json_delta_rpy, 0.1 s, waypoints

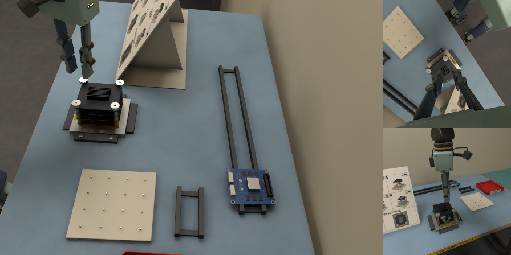R 388 129 169, 0 -1 -100, -93 38 0, 28. Base. Camera 585 -499 675, 6 68 -73, 100 1 9

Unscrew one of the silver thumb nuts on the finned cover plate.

{"arm": {"position": {"x": -6.8, "y": 36.1, "z": -11.5}, "rotation": {"roll": 0.1, "pitch": 0.2, "yaw": -20.9}}, "base": {"forward": 0.1, "left": -0.5, "turn_left": 0.0}}
